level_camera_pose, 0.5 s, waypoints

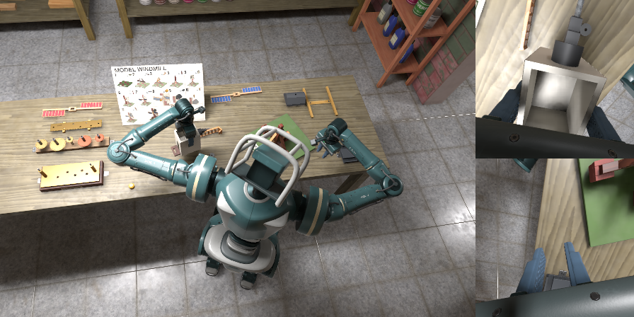R 482 1304 729, 0 100 -1, -55 1 84, 28. L -131 1299 784, 1 100 -3, 44 -3 -90, 71. Base. Camera 1472, 6 88 46, 100 -7 0
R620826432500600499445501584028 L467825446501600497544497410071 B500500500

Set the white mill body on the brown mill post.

L494815453501600497486498401062
